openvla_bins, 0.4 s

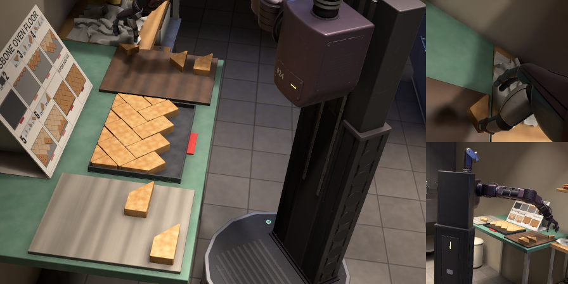R -288 -353 1900, -8 75 65, -87 -38 32, 60, tips 13 3 104, 20 75 105, 5 75 106, -8 33 55, -18 33 50. Base. Camera 1876, 8 -75 -65

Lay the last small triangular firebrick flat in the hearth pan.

127 146 143 126 129 129 188 128 128 128 128 128 128 128 128 128 128 128 128 128 128 128 128 128 128
